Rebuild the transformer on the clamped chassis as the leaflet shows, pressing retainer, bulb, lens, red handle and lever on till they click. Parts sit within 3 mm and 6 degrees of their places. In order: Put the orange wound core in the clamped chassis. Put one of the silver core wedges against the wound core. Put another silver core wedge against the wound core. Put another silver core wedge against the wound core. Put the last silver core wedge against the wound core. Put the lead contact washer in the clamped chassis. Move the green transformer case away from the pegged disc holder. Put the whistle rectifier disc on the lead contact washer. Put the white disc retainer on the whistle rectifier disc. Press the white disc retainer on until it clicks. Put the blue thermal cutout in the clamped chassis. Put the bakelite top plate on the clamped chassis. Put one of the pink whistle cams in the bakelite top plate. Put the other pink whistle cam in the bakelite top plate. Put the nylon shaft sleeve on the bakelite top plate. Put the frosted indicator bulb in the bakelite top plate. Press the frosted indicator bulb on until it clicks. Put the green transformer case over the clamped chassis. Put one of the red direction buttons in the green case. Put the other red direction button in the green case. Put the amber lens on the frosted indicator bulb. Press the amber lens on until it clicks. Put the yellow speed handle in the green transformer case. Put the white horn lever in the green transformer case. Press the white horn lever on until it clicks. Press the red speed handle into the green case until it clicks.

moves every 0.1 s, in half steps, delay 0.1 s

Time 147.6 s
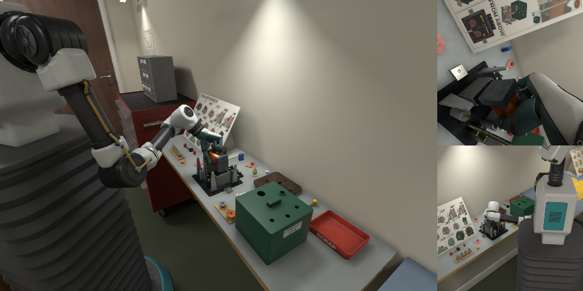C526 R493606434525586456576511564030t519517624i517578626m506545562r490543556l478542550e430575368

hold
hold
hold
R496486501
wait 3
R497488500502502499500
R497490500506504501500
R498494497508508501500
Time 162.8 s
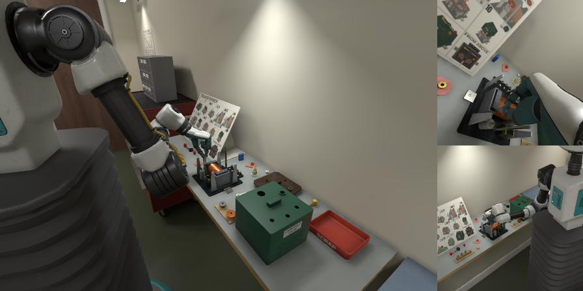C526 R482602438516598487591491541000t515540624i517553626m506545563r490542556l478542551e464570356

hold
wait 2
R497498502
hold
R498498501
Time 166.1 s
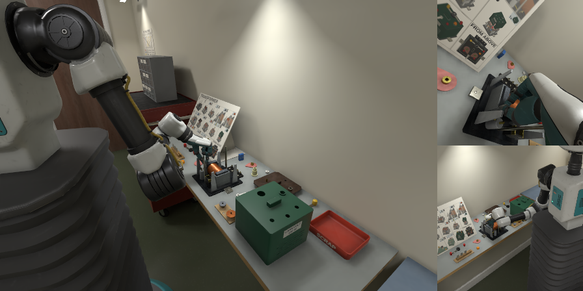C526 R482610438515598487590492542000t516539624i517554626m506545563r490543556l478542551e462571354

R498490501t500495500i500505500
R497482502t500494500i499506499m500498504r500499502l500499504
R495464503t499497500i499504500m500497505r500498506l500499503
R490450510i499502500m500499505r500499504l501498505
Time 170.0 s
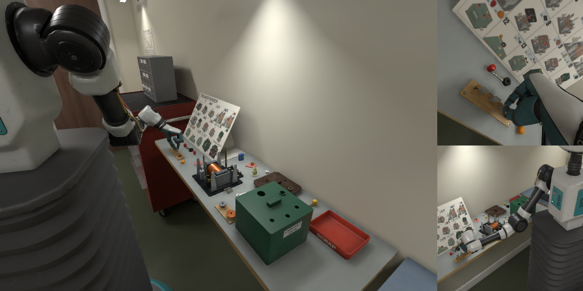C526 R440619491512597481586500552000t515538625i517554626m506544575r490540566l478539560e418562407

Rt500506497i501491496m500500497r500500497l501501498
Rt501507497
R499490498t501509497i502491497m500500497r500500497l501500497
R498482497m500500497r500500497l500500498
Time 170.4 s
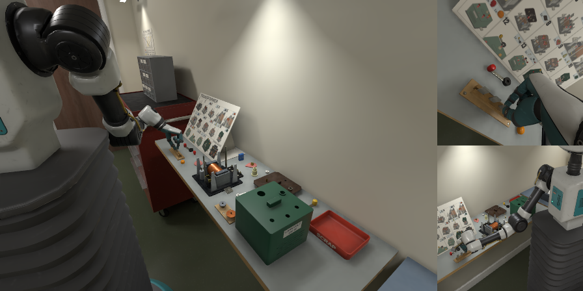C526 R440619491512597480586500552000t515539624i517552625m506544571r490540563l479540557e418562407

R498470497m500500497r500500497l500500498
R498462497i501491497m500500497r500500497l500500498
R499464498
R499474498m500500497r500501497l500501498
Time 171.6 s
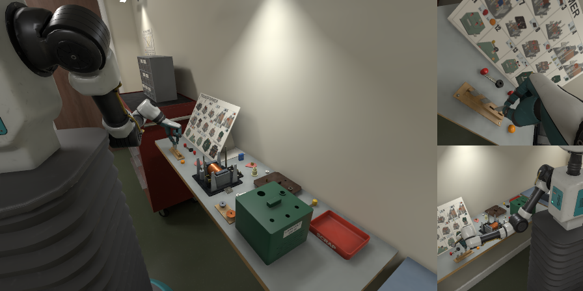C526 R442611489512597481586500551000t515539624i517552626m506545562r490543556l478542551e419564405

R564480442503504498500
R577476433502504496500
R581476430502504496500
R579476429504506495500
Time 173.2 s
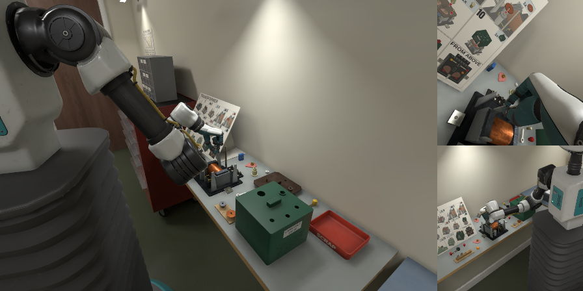C526 R494602446518597486590489542000t515539624i517552626m506545562r490543556l478542551e475565362

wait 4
R498498501
hold
hold
hold
R498500501498500501500
R501504502498500504500
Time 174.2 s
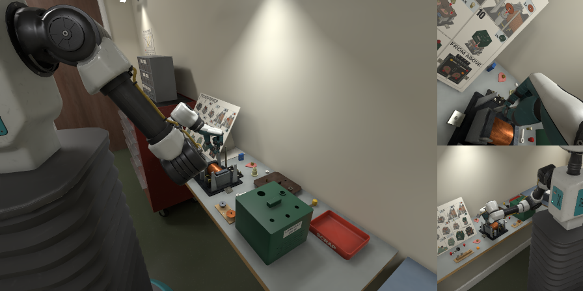C526 R495602446518597486590489542000t515539624i517552626m506545562r490543556l478542551e475565362

R502506503496498505500
R501508502498498504500
R497510500
R494510499
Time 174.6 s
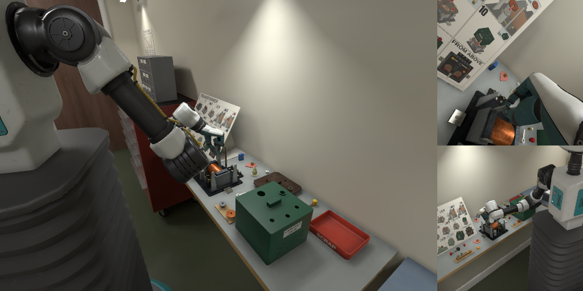C526 R495604446516598484590493543000t515539624i517552626m506545562r490543556l478542551e476564363

R494510499
R496510501
R497510500502500496500
R497510500504500495500
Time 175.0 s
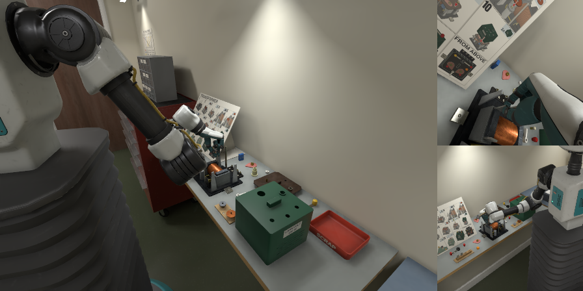C526 R495607446516598484590493543000t515539624i517552626m506545562r490543556l478542551e473566362

R496510498
R497510500
R498508501502500499500
R498508501
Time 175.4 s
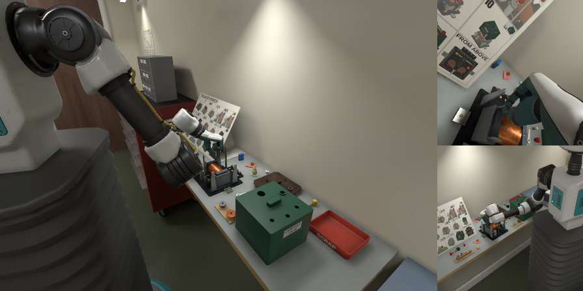C526 R495609446518597486590490543000t515539624i517552626m506545562r490543556l478542551e471567361

R497508500t503508497
hold
R498496501
R498496501
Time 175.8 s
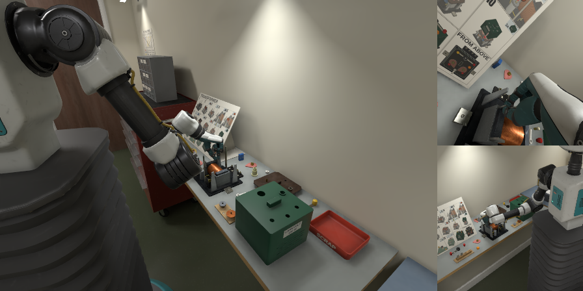C526 R494610446518597487590489543000t515539624i517552626m506545562r490543556l478542551e471567361

hold
R497498500
hold
hold
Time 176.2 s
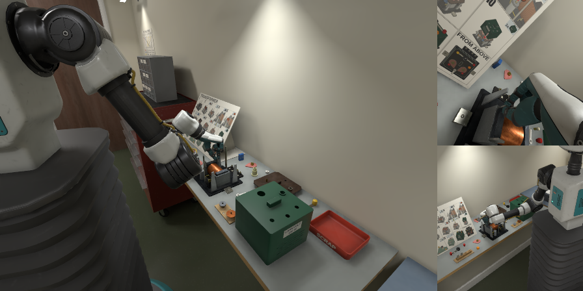C526 R495610446518597486590490543000t516539624i517552626m506545562r490543556l478542551e471567361

R497496500t501505499i500495498
R497494500t500501500i500499500
Rt500498500i500502500
R497494500t500496500i500503500
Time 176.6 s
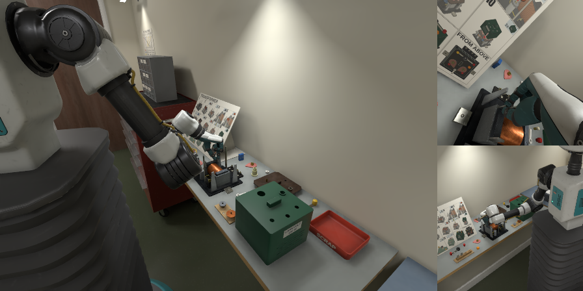C526 R494610446518597486590490543000t515538624i516553626m506545562r490543556l478542551e471567361

R497490500t500495500i499509500m500499502r500499501l500499501
R494482502t500495500i499511499m500499506r500499502l500498504
R482474513t500499500i499507498m500500507r500498506l500499503
R467472526501500502500i500502499m500499506r500499504l501499505
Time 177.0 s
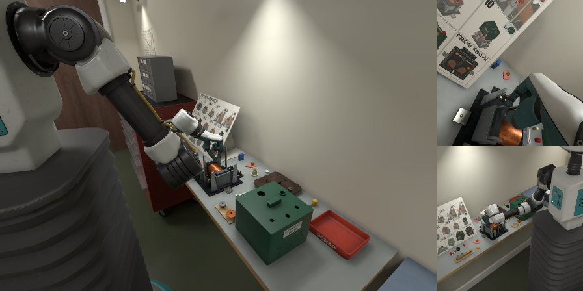C526 R494608446518597486590490543005t515532624i516560625m507544566r490542557l478540554e471567362

R445476547m500501504r500497504
R429482563501498502500i500499501m500500502r500498503l501499504
R417492573502496503500m500500502r500499503l500500502
R412500577505496507500t500499500m500499503r500501503l500500502
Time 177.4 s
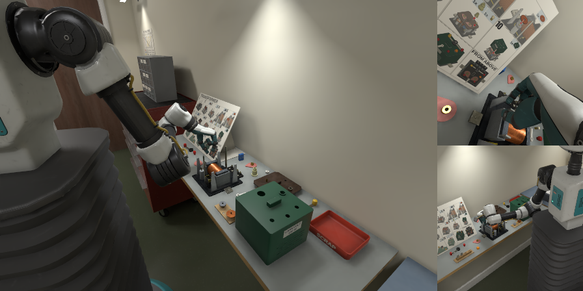C526 R483604456516598487590491544004t515533624i516561626m507544571r490539563l479539558e455573374

R413508574506496508500m500500502
R413512574509494509500
R414514573509494509500i500501500
R413514574507494510500
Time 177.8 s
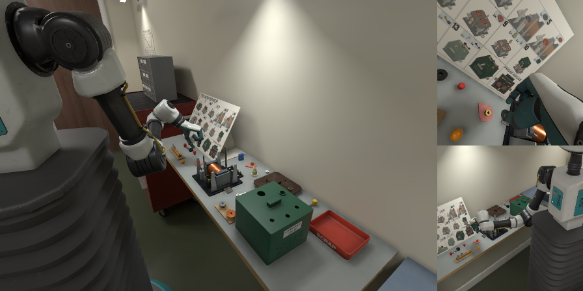C526 R465606471511599492588494546005t515532624i516561626m507544574r490540566l478539560e437573386

R411514575507494510500
R413514574508494511500
R416512572508494511500
R424510566507496510500
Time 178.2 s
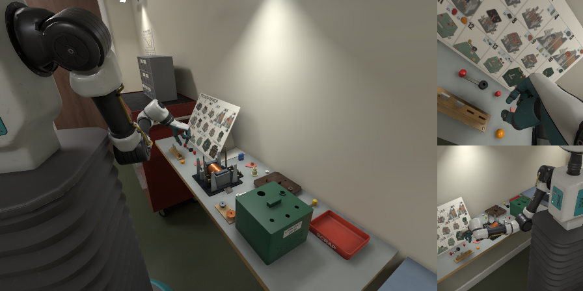C526 R447610487504600496587498550005t515532624i516562626m507544574r490540566l478539560e424569397

R442508549506496505500
R459504532505498504500
R480500514
hold
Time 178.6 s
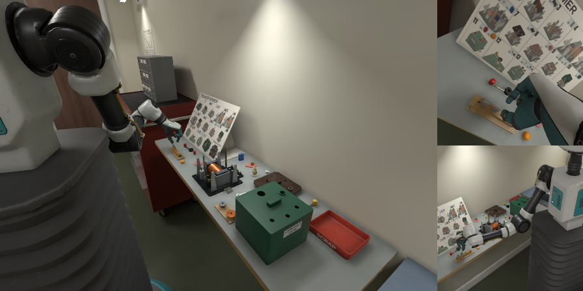C526 R437612496501600499586499551005t515532624i516562626m507544574r490540566l478539560e419565403

hold
hold
hold
hold
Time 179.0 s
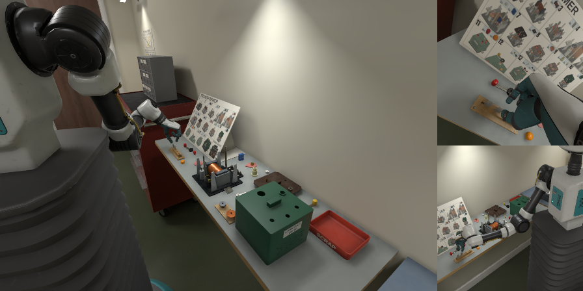C526 R436612497500600500586500551005t515532624i516562626m507544574r490540566l478539560e419564404

R498496497
R499496496
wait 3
R498504497
R496514498
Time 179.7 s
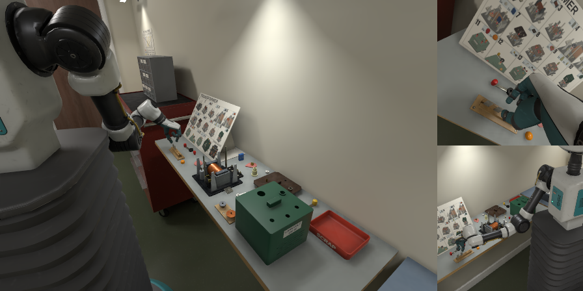C526 R436612497500600500586500551005t515532624i516562626m507544574r490540566l478539560e419565403

R498524497501498502500
R499528498t500505500i500494500
R500526497500500500500
R497516500t500505500i501493500
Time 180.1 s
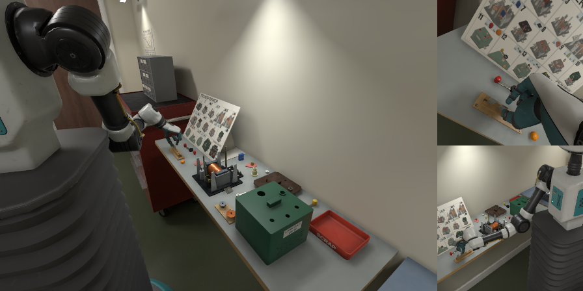C526 R436618497500600500585500552000t515536624i516557626m507544574r490540566l478539560e419565403

R497506500t500504500i501494499
Rt500504500i501495499
Rt500501500i500498500
Rt500504498i501495498l501500499
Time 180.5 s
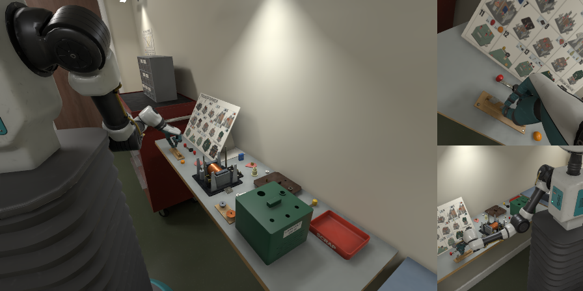C526 R436619497500600500586500552000t515538625i517554626m507544574r490540566l478539560e419565403

Rt501508497i502490496m500500497r500500497l501500497
R499496498
R499488498m500500497r500500497l501500497
R499480498t500508497m500500497r500500497l501500497
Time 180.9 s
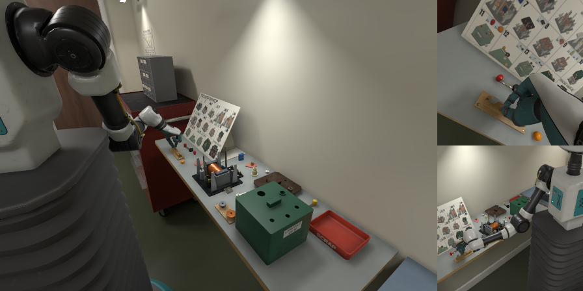C526 R436619497500600500586500552000t516539624i517552625m507544571r490540563l479539557e419565403

R498470497m500500497
R498464497m500500497r500500497l500500498
R499466498
R499474498t501508498m500500497r500501497l500500498
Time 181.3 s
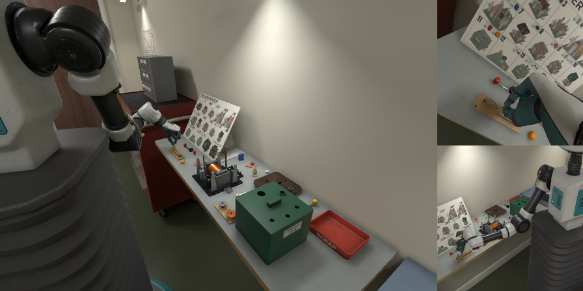C526 R436614497500600500586500552000t515539624i517552625m507544567r490540559l479539554e419565403

R499486498
R499492498m500500497l500501498
hold
Rt502508497m500501498r499501499l500501499
hold
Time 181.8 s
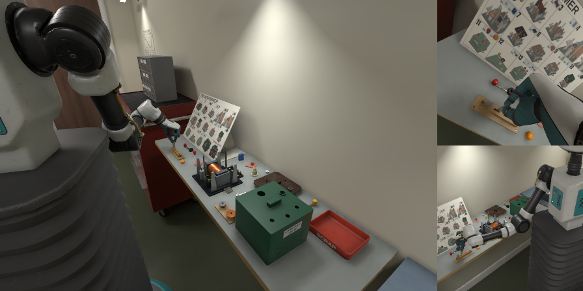C526 R436612497500600500586500552000t515539624i517552625m507544564r491541557l479540552e419565403

R504492492
R513486481r500502499l500501499
R529476462
R547464442502500499500
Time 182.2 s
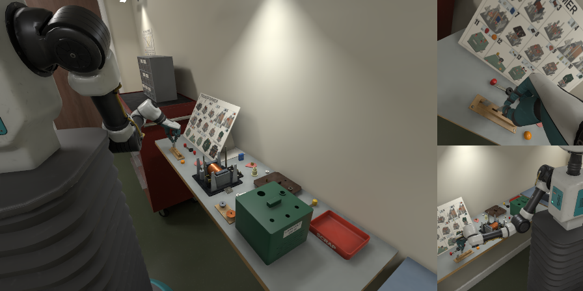C526 R438611495500600500586500552000t515539624i517552625m507545563r490542556l478541551e421567400

R560456426
R567450418500500497500
R569448414500500497500
R572448415
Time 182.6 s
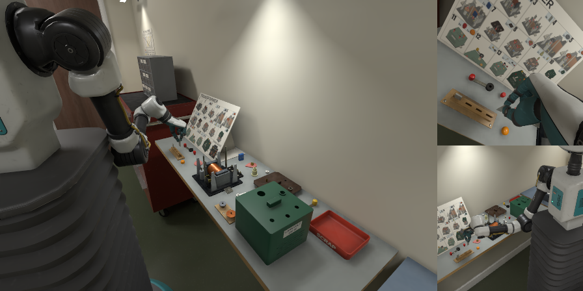C526 R449603482501600501586499552000t515539624i517552625m507545563r490543556l478542550e429572390

R569450417
R566452421500500497500
R555458432
R539470451
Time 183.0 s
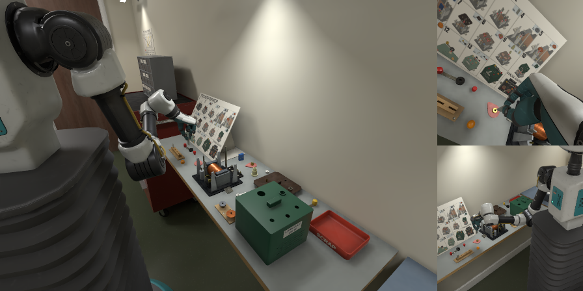C526 R465593464502600503585497552000t515539624i517552625m507545563r490543556l478542550e450574374

R520480473
R507490490
hold
hold
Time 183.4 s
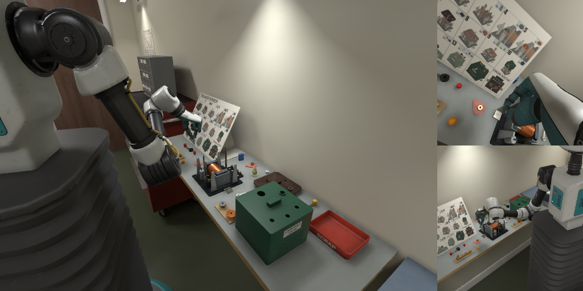C526 R469589458502600502585497552000t515539624i517552625m507545563r490543556l478542550e456573371

Rt503508498
hold
hold
R498498501
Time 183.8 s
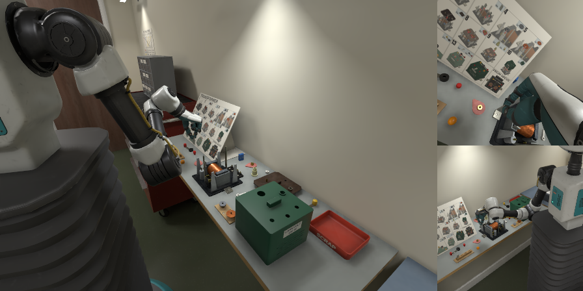C526 R469590459502600502586497552000t516539624i517552625m507545563r490543556l478542550e456573371

hold
hold
hold
B497499495
B490496481
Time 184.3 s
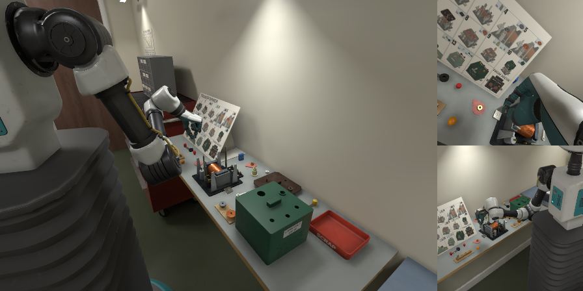C526 R469590458502600502586497551000t516539624i517552625m507545563r490543556l478542550e456573370

B480493463
R501496492 B473491450
B471491447
B477492457
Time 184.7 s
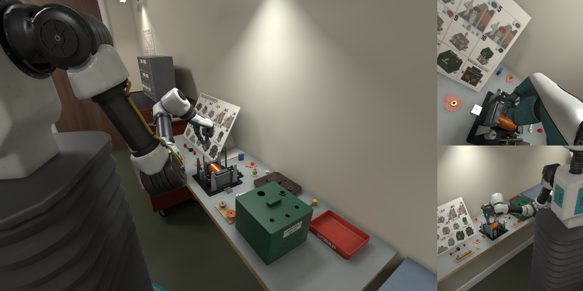C526 R488590438502600502591497540000t516539624i517552625m507545563r490543556l478542550e464573352

B486495474
hold
hold
hold
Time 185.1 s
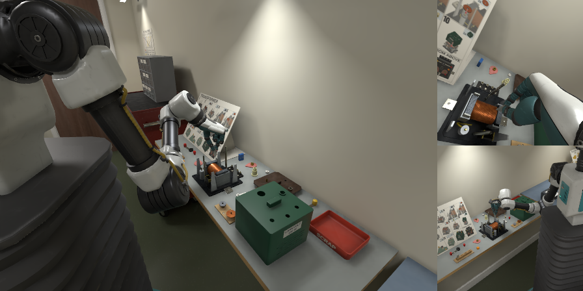C526 R493590430503600502593497536000t516539624i517552625m507545563r490543556l478542550e464573347

Ri500492497
hold
hold
hold
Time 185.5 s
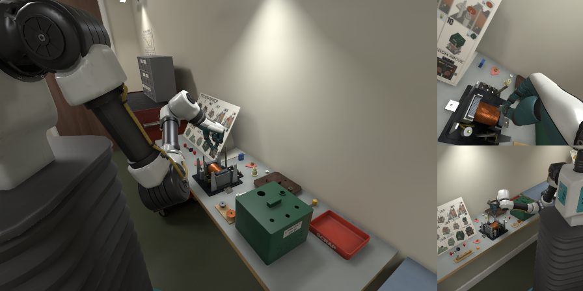C526 R493590431503600502593497536000t516539624i516553625m507545563r490543556l478542550e465573346

hold
hold
hold
R509508496
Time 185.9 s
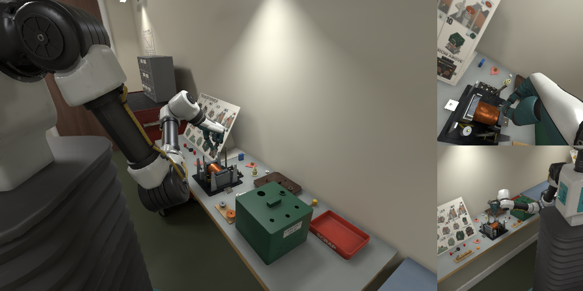C526 R493590430503600502593497536000t516539624i516553625m507545563r490543556l478542550e465573346

R523522491
R544542486
R556552482502500499500
R552548483
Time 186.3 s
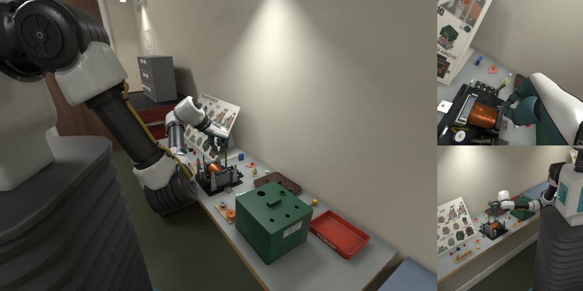C526 R501598428503600502593497536000t516539624i516553625m507545563r490543556l478542550e474569340

R534532488
R514516495
hold
hold
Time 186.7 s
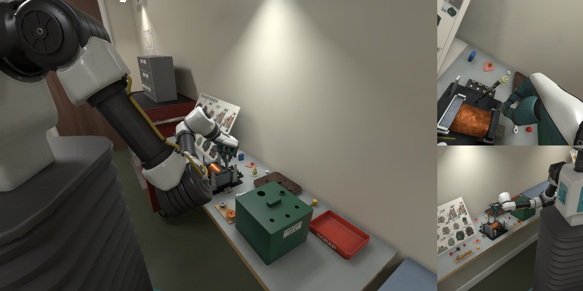C526 R506602426503600502593496536000t516539624i516553625m507545563r490543556l478542550e479567336

R498496501
hold
R500498500499498498500
R500500503499492498500
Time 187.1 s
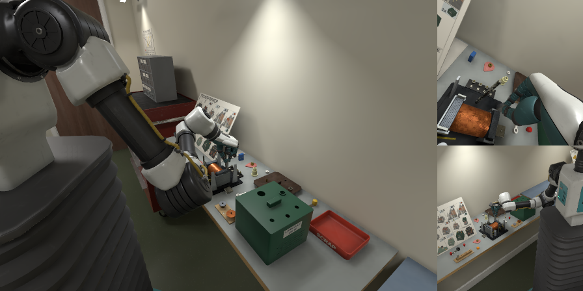C526 R506602426503600502593496536000t516539624i516553625m507545563r490543556l478542550e479567336

R500504503497488500500
R498508501497488500500
R498510501499492498500
R497510500
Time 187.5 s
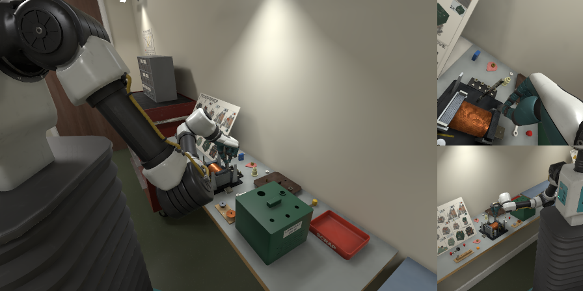C526 R506604427504600501590496543000t516539624i516553625m507545563r490543556l478542550e479566335

R497508500500498500500
R496508501500498500500
R496510501
R496510501502500496500
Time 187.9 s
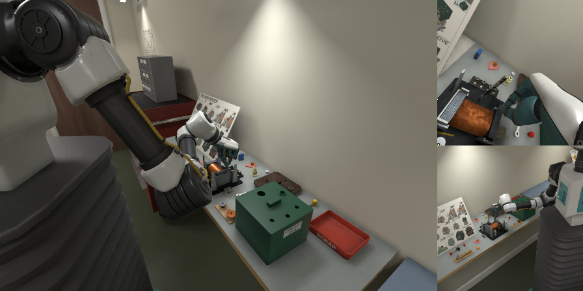C526 R506606427504600501590496544000t516539624i516553625m507545563r490543556l478542550e479567335

R498496501500500500500t501508497
R499496498500500500500
hold
hold
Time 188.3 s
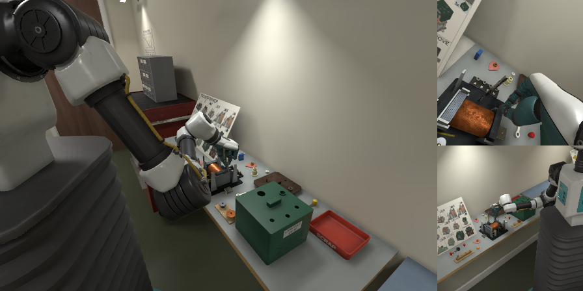C526 R506606427505600502589495544000t516539624i516552625m507545563r490543556l478542550e478567334

hold
hold
R497496500
R497494500502500499500
R499492498504498499500
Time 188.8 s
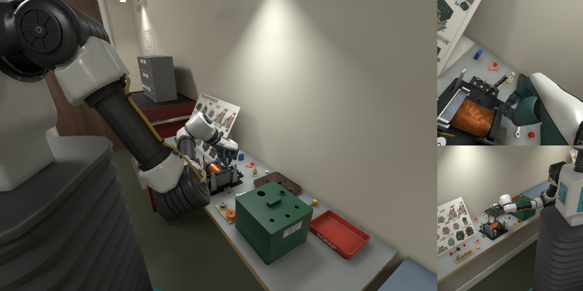C526 R506606426505600502589495544000t516539624i516552625m507545563r490543556l478542550e478567334

R500490500508494501500
R502492499511492505500
R499498498509494506500
R496504498
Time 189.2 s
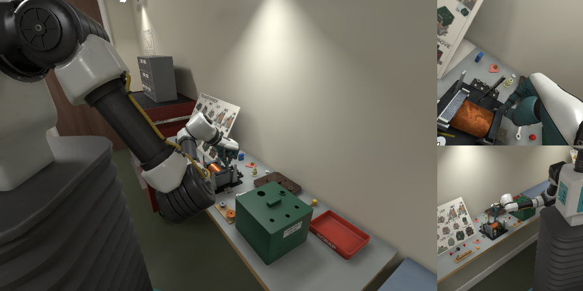C526 R506605426503600508588494548000t516539624i516552625m507545563r490543556l478542550e483564330

R496508501503500500500t499508497
R496510501503500498500
R496510501502500496500
R497510500
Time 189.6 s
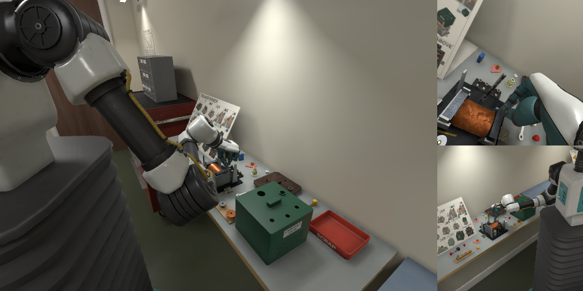C526 R506607426502599510588493548000t516539624i516552625m507545563r490543556l478542550e482564329

R497510500500500497500
R497510500
R497510500502500499500
R498508501
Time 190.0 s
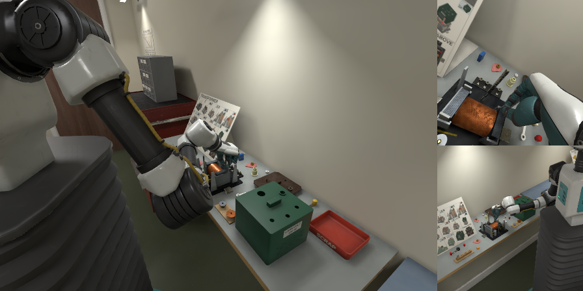C526 R506610426504599510587491548000t516539624i516553625m507545563r490543556l478542550e479566328

R498506501
hold
R498498501
hold
